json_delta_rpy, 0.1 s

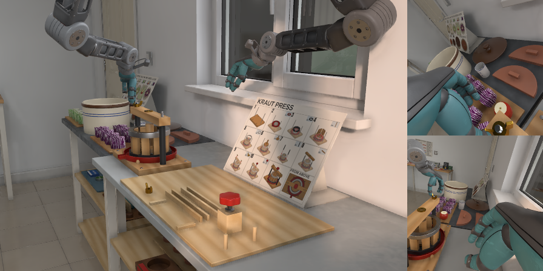R 398 -67 312, -3 45 -89, 87 45 20, 20, tips 15 29 124, 23 64 125, 6 64 126, -10 40 66. L 573 375 229, 0 1 -100, -94 -33 0, 55, tips 17 -9 125, 24 -80 126, 6 -79 125, -10 -40 66. Base. Camera -1045 -233 466, 96 18 -22, 18 -98 0

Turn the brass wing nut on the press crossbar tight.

{"left": {"position": {"x": 9.7, "y": -4.9, "z": 0.0}, "rotation": {"roll": -0.1, "pitch": 0.0, "yaw": -1.1}, "grip": 0.54}}
